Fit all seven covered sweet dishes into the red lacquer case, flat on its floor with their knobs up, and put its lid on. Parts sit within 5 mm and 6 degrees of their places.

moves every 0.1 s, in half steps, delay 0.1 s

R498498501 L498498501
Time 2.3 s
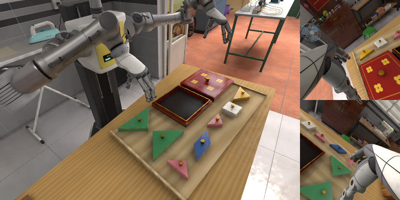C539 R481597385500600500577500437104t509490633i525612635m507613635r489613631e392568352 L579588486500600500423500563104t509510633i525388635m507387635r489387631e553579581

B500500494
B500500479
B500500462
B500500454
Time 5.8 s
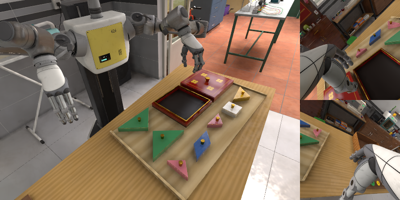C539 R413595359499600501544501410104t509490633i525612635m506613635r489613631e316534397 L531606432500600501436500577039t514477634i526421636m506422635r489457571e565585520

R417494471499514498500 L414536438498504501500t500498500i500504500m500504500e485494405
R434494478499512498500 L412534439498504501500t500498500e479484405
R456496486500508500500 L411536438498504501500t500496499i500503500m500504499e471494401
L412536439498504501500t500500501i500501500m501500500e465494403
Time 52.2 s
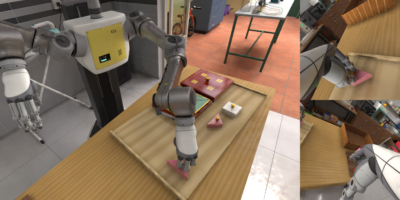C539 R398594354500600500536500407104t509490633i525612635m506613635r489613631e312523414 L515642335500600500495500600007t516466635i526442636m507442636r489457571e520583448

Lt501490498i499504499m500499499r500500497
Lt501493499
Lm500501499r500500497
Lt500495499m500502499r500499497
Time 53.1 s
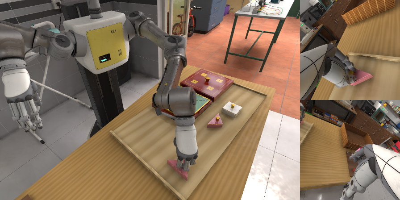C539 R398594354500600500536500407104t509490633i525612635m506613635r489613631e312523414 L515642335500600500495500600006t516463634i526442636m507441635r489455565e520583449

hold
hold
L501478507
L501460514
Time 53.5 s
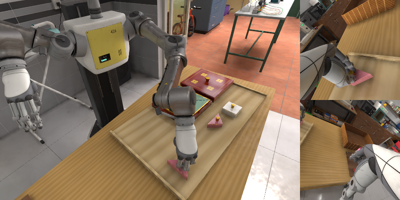C539 R398594354500600500536500407104t509490633i525612635m506613635r489613631e312523414 L515642335500600500495500600006t516463634i526442636m507441635r489455564e521582449

L505444539t500494498e548462529
L507446568t500494498
L514460596500502500500t500493498i499505499r500500499
L513482611t500493498
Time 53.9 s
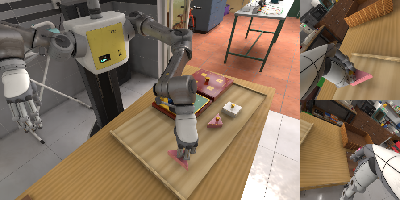C539 R398594354500600501536500407104t509490633i525612635m506613635r489613631e312523414 L516632344501600499495501600006t516463634i526442636m507441635r489455564e536575460

L515494617t500493498r500499498
L514498619t500493498
L514498619501502502500t500493498e564498592
L514500619e557496593
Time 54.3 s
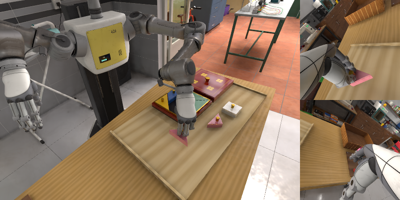C539 R398594354500600501536501407104t509490633i525612635m506613635r489613631e312523414 L520631371501600498496502600005t516463634i526442636m507441635r489454562e552575480

L514500616502502503500e548494594
L513500611502502503500e541496592
L513498599e533496581
L510504584e523496568
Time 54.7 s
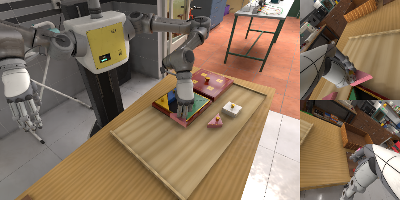C539 R398594354500600501536500407104t509490633i525612635m506613635r489613631e312524414 L522631391500600498497502600005t516463634i526442636m507441635r489454562e561575499

L508504562501500502500
L506504543
L504504525
L500500510
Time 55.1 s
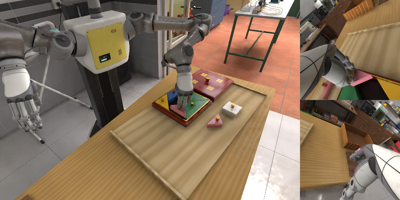C539 R398594354500600500536500407104t509490633i525612635m506613635r489613631e312523414 L524632402500600498497502600005t516463634i526442636m507441635r489454562e564575508

hold
hold
hold
hold
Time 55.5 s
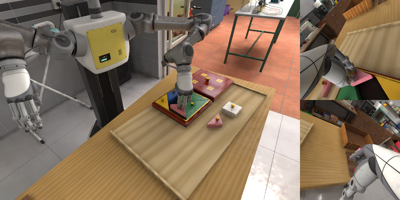C539 R398594354500600500536500407104t509490633i525612635m506613635r489613631e312523414 L523632403500600498497502600005t516463634i526442636m507441635r489454562e564575508

L501498502
hold
L501500502
hold
hold
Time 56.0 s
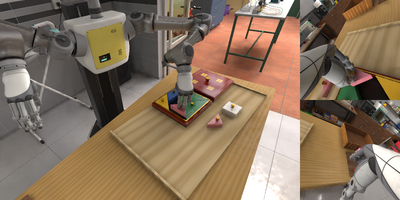C539 R398594354500600500536500407104t509490633i525612635m506613635r489613631e312523414 L524632402500600498497502600005t516463634i526442636m507441635r489454562e564575508

hold
L500498503497498502500
L500498503495494504500
L501500502495492504500
L500502500495492504500
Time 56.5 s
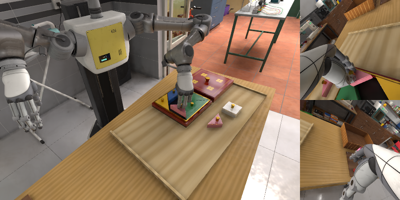C539 R398594354500600500536500407104t509490633i525612635m506613635r489613631e312523414 L524632402497600496493504600005t516463634i526442636m507441635r489454562e564576509

L498508501
L498514501
L500520503
L501524502
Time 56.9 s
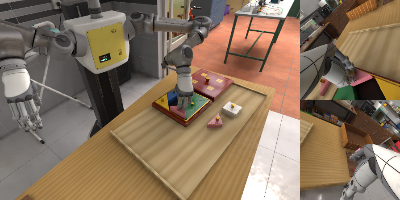C539 R398594354500600500536500407104t509490633i525612635m506613635r489613631e312523414 L524636402497600495492505600005t516463634i526442636m507441635r489454562e564580509

L501524502
L503520500
L503516500
L501510502
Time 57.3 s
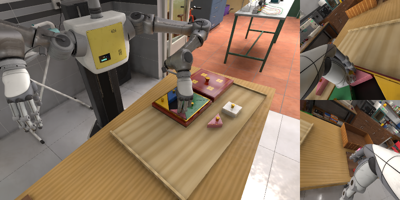C539 R398594354500600500536500407104t509490633i525612635m506613635r489613631e312523414 L524640401497600495492505600005t516463634i526442636m507441635r489454562e563583509

hold
L500500503
Lt500493498i498506497
hold
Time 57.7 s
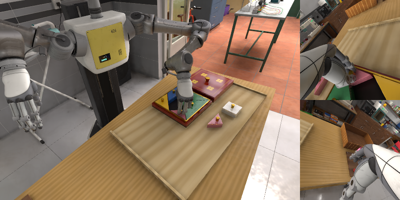C539 R398594354500600500536500407104t509490633i525612635m506613635r489613631e312523414 L524641401497600495492505600005t516463634i526442636m507441635r489454562e563584509

Lt500495498i499504498
Lt500498500i500501500m500501500
L501500502t500501500i500500501m500499500
Li500499500
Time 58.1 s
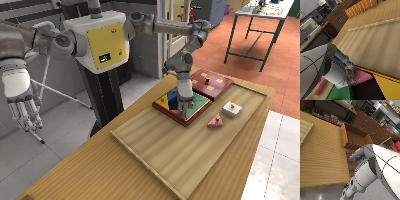C539 R398594354500600500536500407104t509490633i525612635m506613635r489613631e312523414 L524641401497600495492505600006t516463634i526441636m507441635r489454562e563584509

L500500503t500501500i500499500m500499500
Lt500501500m500498500
Lt499504500i500497500m500496500
Lt499508500i499492500m500492500r500501503
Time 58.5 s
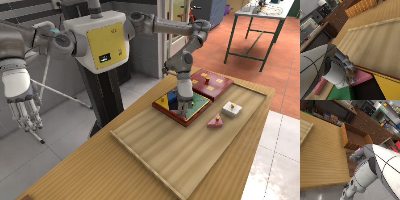C539 R398594354500600500536500407104t509490633i525612635m506613635r489613631e312523414 L524641401497600495492505600011t516465634i526439636m507437635r489454562e563584509

Lt498513500i499486500m500489500r500501505
Lt497515500i500488499m500490500r500502507
Lt499508500i500493499
Lt500500501i501494500r500501504
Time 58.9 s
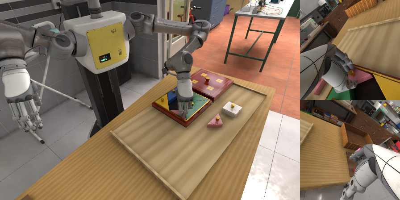C539 R398594354500600500536500407104t509490633i525612635m506613635r489613631e312523414 L524641401497600495492505600036t514479634i526426635m507426635r489456569e563584509

L498496501t501495500i500499500
L500490503t501495500
L500480503
L501470502
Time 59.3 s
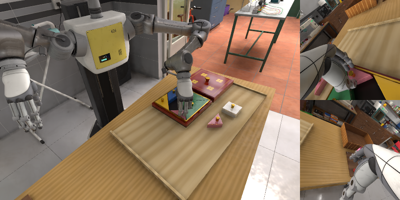C539 R398594354500600500536500407104t509490633i525612635m506613635r489613631e312523414 L524638401497600495492505600032t515474634i526426635m507426635r489456571e564583509

L518464496500502500500t500499500
L540462489500504500500
L568472480502508499500e502456499
L589486474503512498500
